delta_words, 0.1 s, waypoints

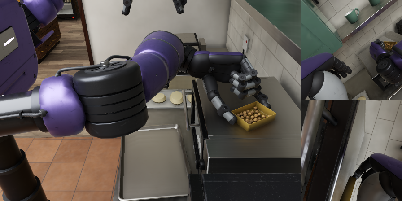R 283 491 662, 41 42 -81, 89 0 45, 75, tips 26 12 218, 27 151 219, 11 76 130, -17 70 115, -37 68 104. L -5 242 982, 0 100 1, -100 0 4, 168, tips 26 19 216, 37 -182 218, 7 -183 219, -22 -184 213, -49 -181 180. Camera 774, -3 55 83, 100 5 0

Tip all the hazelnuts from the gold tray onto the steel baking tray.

R right 0 tipaway 0 close 20t500511500i500494500m499500501r500499500l501500500 L up 1 near 1
